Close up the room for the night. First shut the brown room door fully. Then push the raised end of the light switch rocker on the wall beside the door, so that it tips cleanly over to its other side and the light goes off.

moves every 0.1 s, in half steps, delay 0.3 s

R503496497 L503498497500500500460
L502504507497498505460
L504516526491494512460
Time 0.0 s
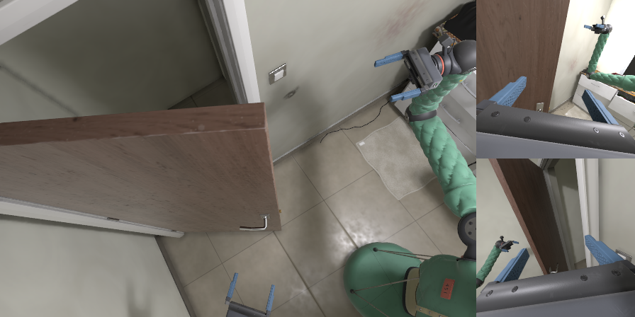C570 R566692367402507480480502598110e645809392 L466747231528507596596505472110e510819096

L504528542483492519500
L504536550480490524460
L503538554477490527460
L503540556477488527460
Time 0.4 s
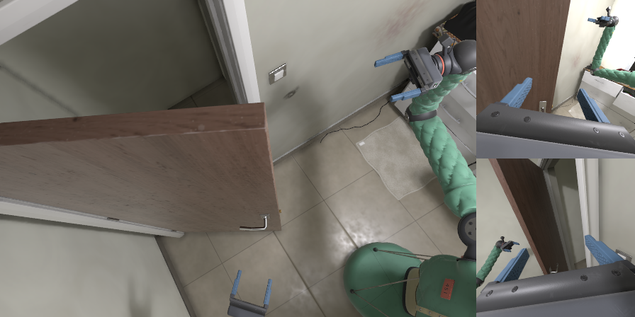C570 R566692367402507480480502598110e645809392 L466750235525513596596510474078e509817097

L503538556477488527471
L504538552477488527500
L503536554477488527500
L501536554477488527500
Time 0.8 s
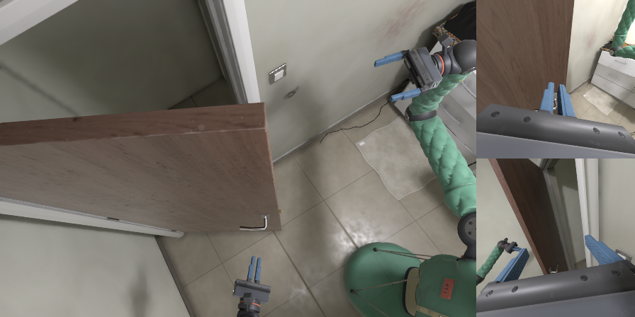C570 R566692367402507480480502598110e645809392 L467759248512533593594525479000e505810100

L503536556477490527500
L501534554477490525500
L501534554477488527500
L502532552479488528500
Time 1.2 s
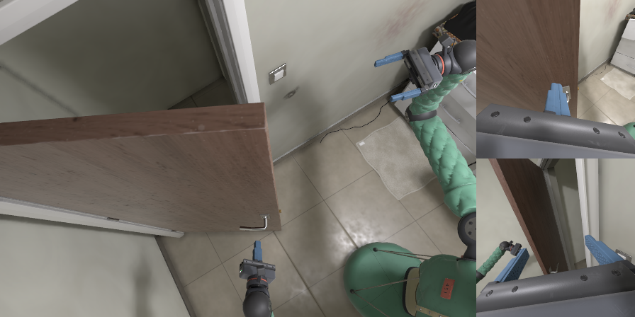C570 R566692367402507480480502598110e645809393 L467768261496550586589541481000e500801106

L503526546482490524500e480468555
L502518535485492519500e484472548
L501508521489494512500e490490539
Le496502526
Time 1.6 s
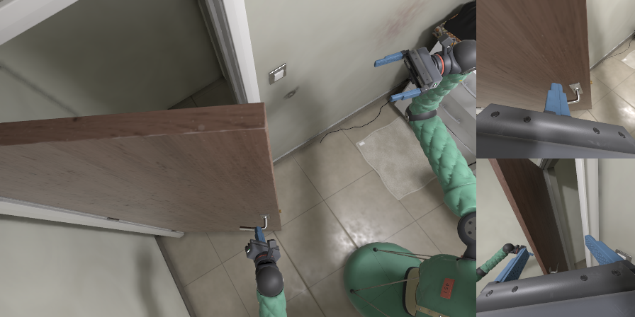C570 R566692367402507480480502598110e645809393 L467776274478561576581555479000e496795116

R501496494
hold
hold
hold
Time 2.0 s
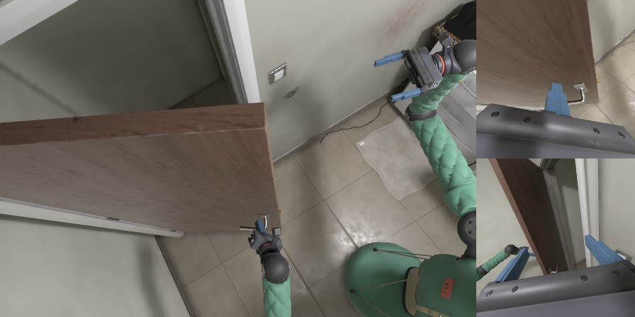C570 R566692367402507480480502598110e645808393 L467778278471564571578559478000e494791122

hold
R503498497 L503496497
L503494495
hold
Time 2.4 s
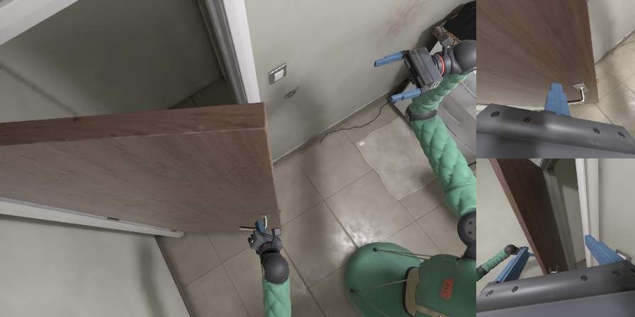C570 R566692367402507480480502598110e645808393 L467778278471564571578559478000e494791122

hold
hold
L502500519
L501500539e492502548
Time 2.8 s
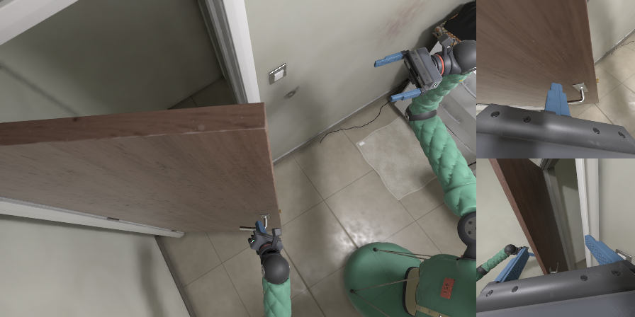C570 R566692367402507480480502598110e645809393 L467778278471564571578559478000e494791122

L500502551502500500500e491498553
L501500554
L501498556502496500500
L501494562502492500500
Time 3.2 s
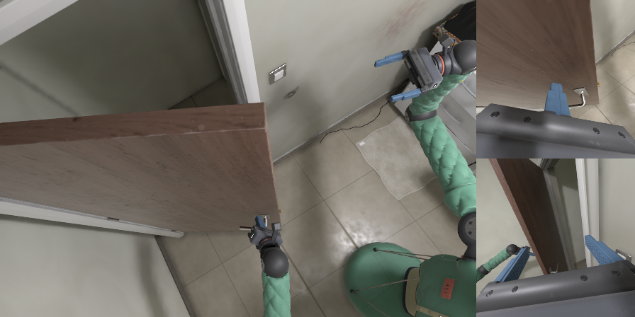C570 R566692367402507480480502598110e645809392 L467778284472564572578559478000e493791126

L498496576501488502500
L496496585501488502500e497492596
L493496589504488501500e500492599
L491496588504488501500e503490596
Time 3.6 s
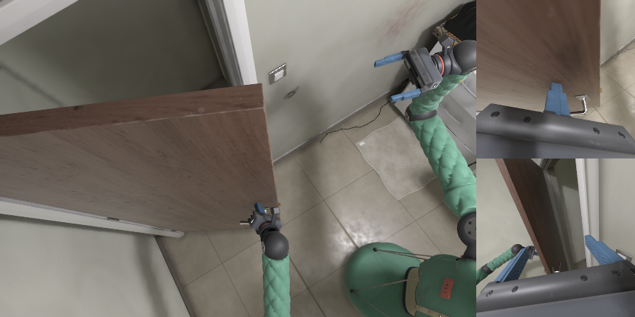C570 R566692366402507480480502598110e645808393 L466779297468563571579559482000e491790139

L490498584503488503500
L486496581501490502500e516516603
L484494581502490500500e525536615
L481496584504490501500e535550624
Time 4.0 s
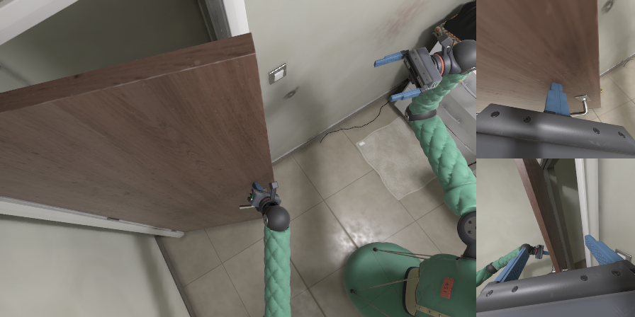C570 R566692367402507480480502598110e645809393 L464779318461562569579560491000e491787158

L478498583503492503500e536532614
L476498583503492503500e531498602
L472496582503492503500e530480596
L471496577501494502500e534478595
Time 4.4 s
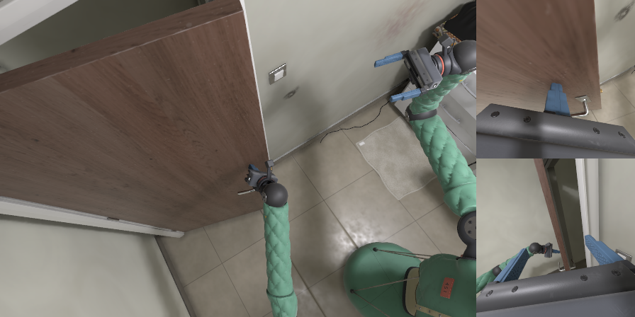C570 R566692367402507480480502598110e646808393 L460779336456561567580560497000e496792180

L469494575503496503500e535472591
L468494570503496503500
L468494562503496503500
L473496551
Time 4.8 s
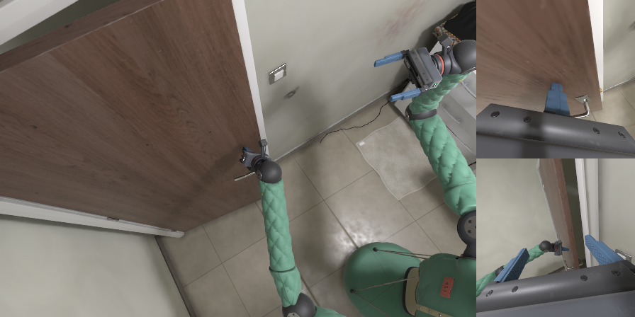C570 R566692367402507480480502598110e646808393 L454779355453559565579561501000e502790200

L478496538
L483494527501498502500
L487494519
L490494514
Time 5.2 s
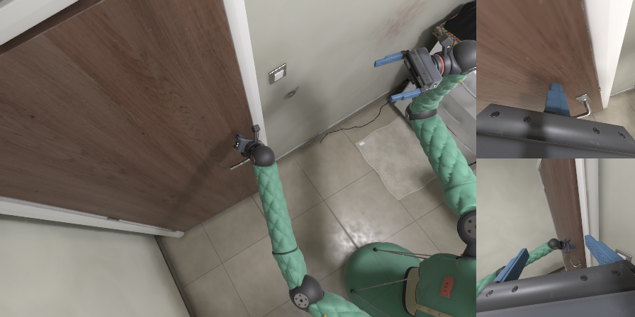C570 R566692367402507480480502598110e646808393 L447779369451558565578562504000e509784215

L493496513502500500500
L489496518
L487496519e524470537
L487496519e522468536
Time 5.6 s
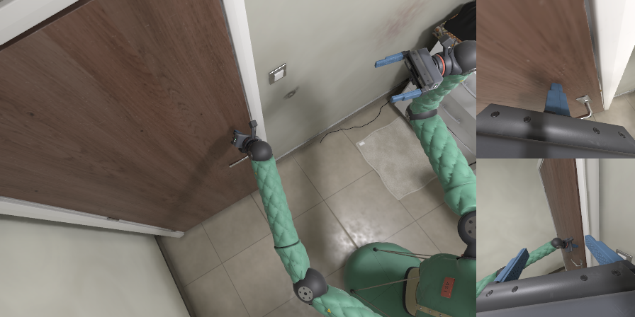C570 R566692366402507480480502598110e646808393 L445779373450558564578563505000e513781221

L489496518e524478535
R500498498 L489496518503500503500
hold
R504494493 L501498494500500500510
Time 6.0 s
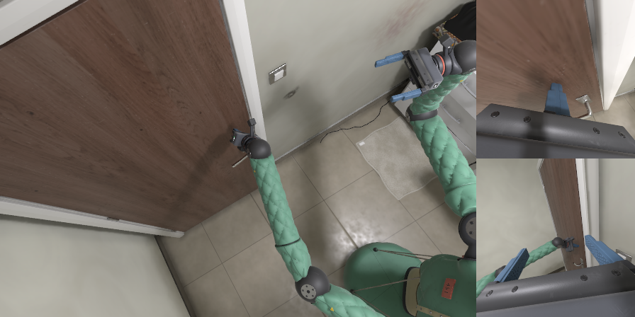C570 R566692366402507480480502598110e645808393 L444779375450558564578562504000e514777223

L501498496500500500505
hold
L499494496
hold
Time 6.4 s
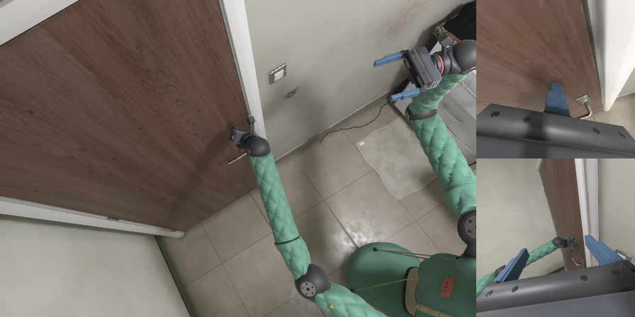C570 R566692367402507480480502598110e646808393 L443779376450558564578563505000e514776224

R496504501500504498460 L505496487
R482522516499510496460 L519494465
R464542528496516491460 L532490444500500500540
R450556535495522486460 L539486431500500500540
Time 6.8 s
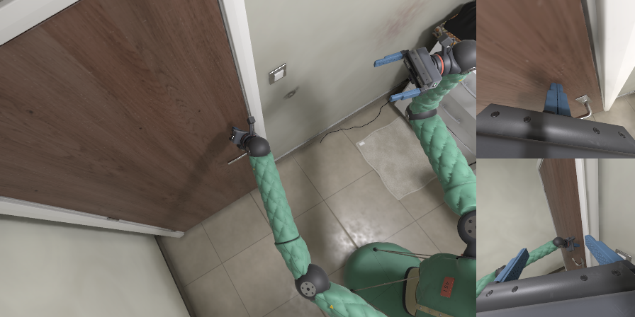C570 R565692367402507480480502598110e646808393 L444779376450558564578563505000e514776224

R442564541498526485460 L542484428500500500540e472522446
R441568545498526485460 L542482430500500500540
R441570545496528484460 L540480436500502498540e488536466
R441568545496528484471 L533484450500502498540e502552490
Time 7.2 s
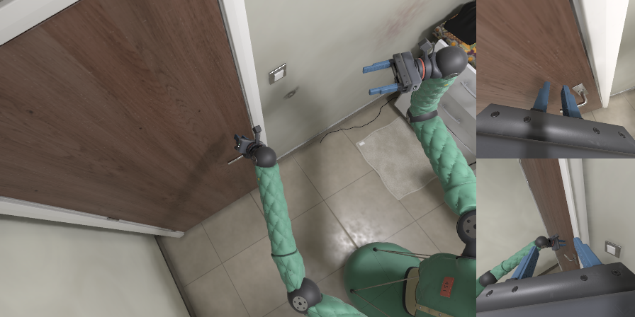C570 R556703375401515493494506600057e648811392 L450778365449557564578563505034e507782212

R441570547496528484500 L521486464500500500538e507542504
R441570545496528484500 L513492482e508520510
R442570543496526484500 L506494493e507504514
R442570543496526484500e498492501 Le506500516
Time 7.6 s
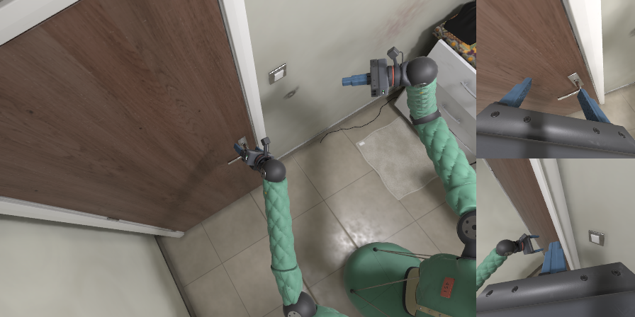C570 R543719385404526512515509599000e652814391 L457775353450557565578563505101e503790201

R442568543496528484500e491490504
R442568543496528484500e483486504
R442568543496528484500e473490502 L501496494
R444568544496528484500e461494499
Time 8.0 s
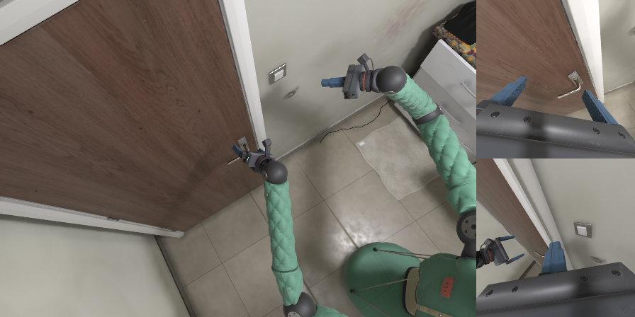C570 R529735396412538529535510593000e654813392 L458774351450557565578563505110e503792200

R444566542498526485500e450502496
R444566544498526485500e438510491
R444564544496526484500 L502496499
R446562544496528484500
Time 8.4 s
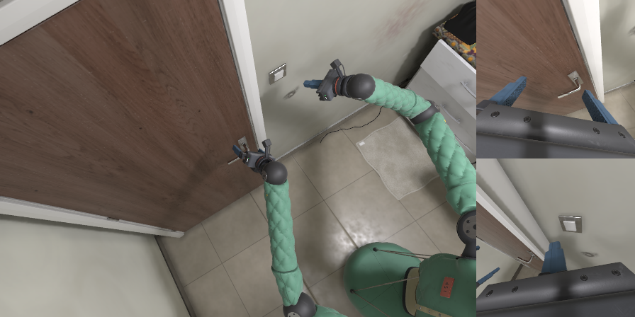C570 R516751407425549545555507583000e649809392 L458774351450557565578563505110e503792200

R451554540497524487500
R461540534497518489500
R474524522498514493500
hold
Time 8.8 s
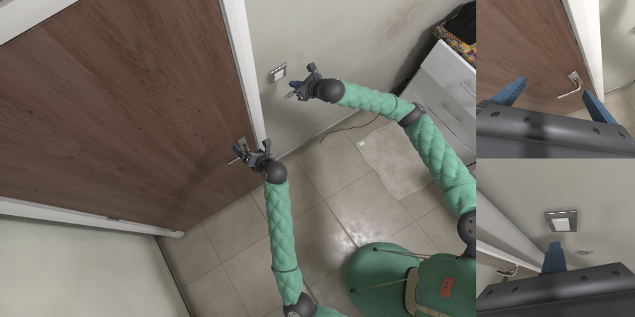C570 R504766417441558556570503571000e637811391 L458774351450557565578563505110e503792200

R500498498
R505494497
hold
hold
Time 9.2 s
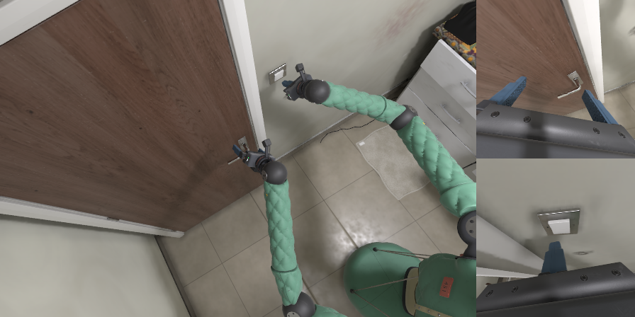C570 R499771422449562560576500565000e629811389 L458774351450557565578563505110e503792200

R500496498
R501494496
R503492495
hold
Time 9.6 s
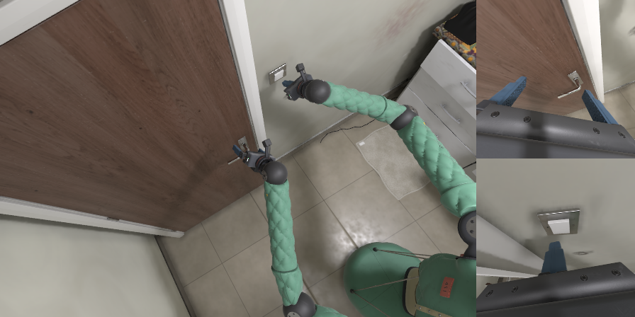C570 R499771422449562560576500565000e629811389 L458774351450557565578563505110e503792200

hold
hold
R492496515
R482498533
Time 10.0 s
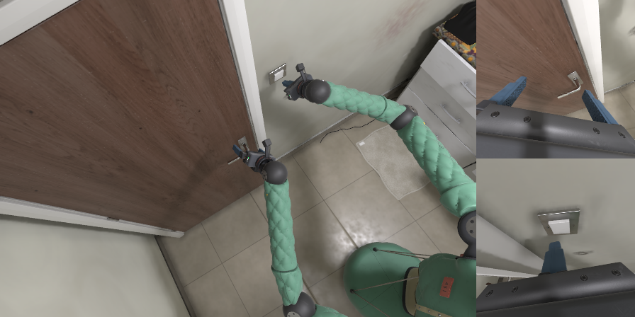C570 R499771421449562560576500565000e629811389 L458774351450557565578563505110e503792200

R482498533
R487498526
R491496518
R493496513
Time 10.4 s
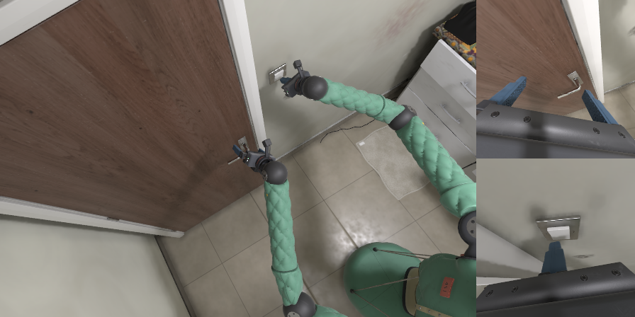C570 R496771426449562560576500565000e627811389 L458774351450557565578563505110e503792200

R494494509
R494494507
hold
R500496502
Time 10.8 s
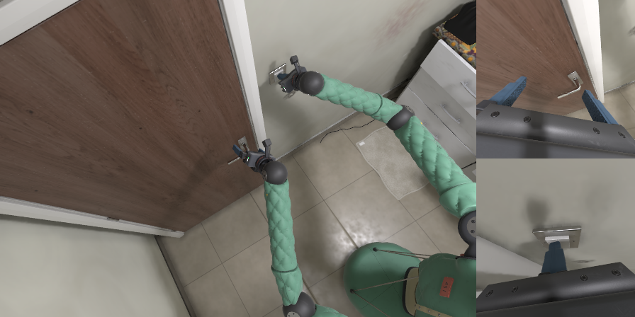C570 R494771431449562560576500565000e625810389 L458774351450557565578563505110e503792200

hold
hold
R514494477
R531492450502500500540
R541488434500500500540e515514499
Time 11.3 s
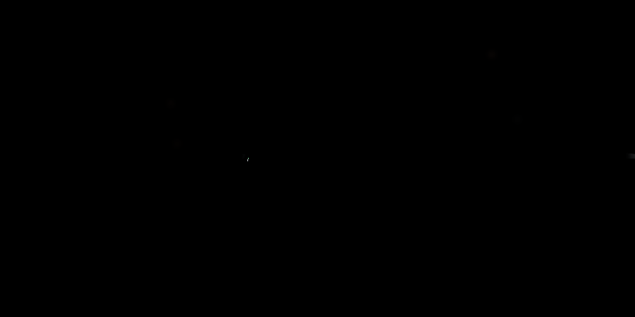C570 R493771432449562560576500565000e624810388 L458774351450557565578563505110e503792200

R544482429500500500540e515512499 L505494495500500500500
R542478430500500500540e526484511 L503494495
R539478431500500500540e531472516
R535478443500500500540
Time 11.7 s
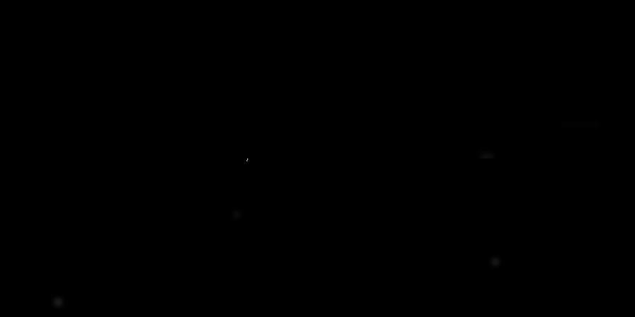C570 R498771423449562560576500565021e628811389 L458774352450558565578563505110e503792200

R525484457499500498529
R514488477
R506494491500500500500
hold
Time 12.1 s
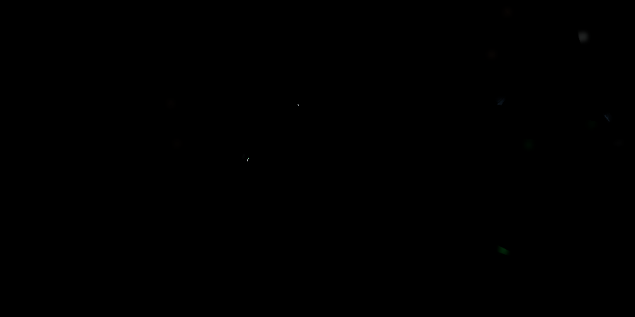C570 R506767409449561560576500565100e635807392 L458774351450558565578563505110e503792200

hold
hold
hold
hold
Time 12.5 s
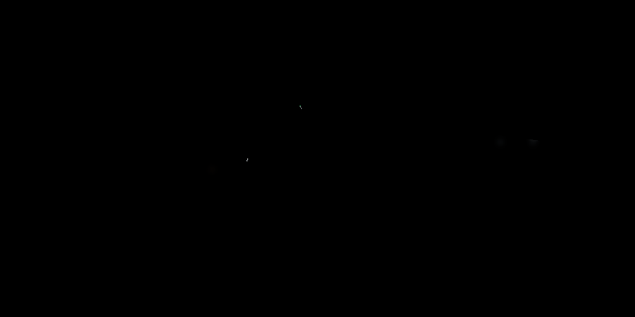C570 R508766407449562560576500565109e636806392 L458774351450558565578562505110e503792200

R499494494
hold
hold
hold
hold
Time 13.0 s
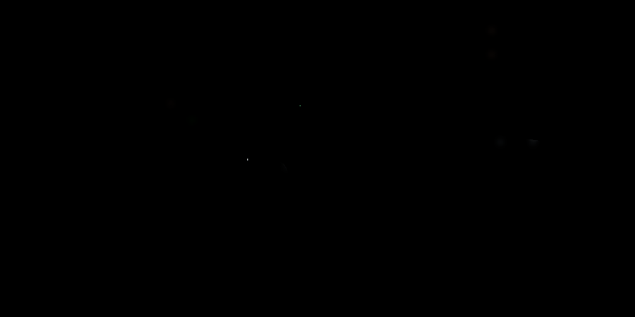C570 R508766407449562560576500565109e635806392 L458774351450558565578563505110e503792200

R503496497
hold
hold
hold
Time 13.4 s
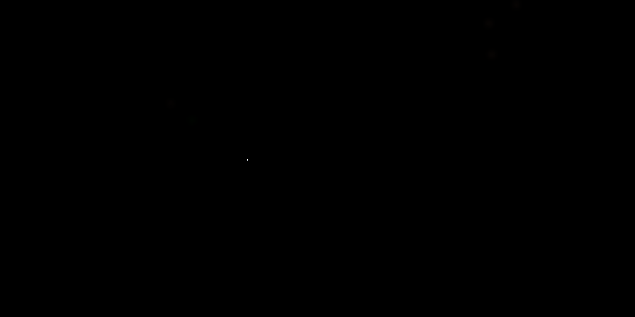C570 R508766406449562560576500565109e635806392 L458774351450558565578562505110e503792200

hold
hold
hold
hold
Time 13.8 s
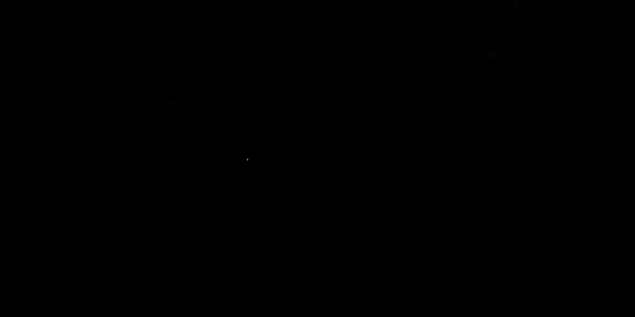C570 R508766406449562560576500565109e635806392 L458774351450558565578562505110e503792200

done
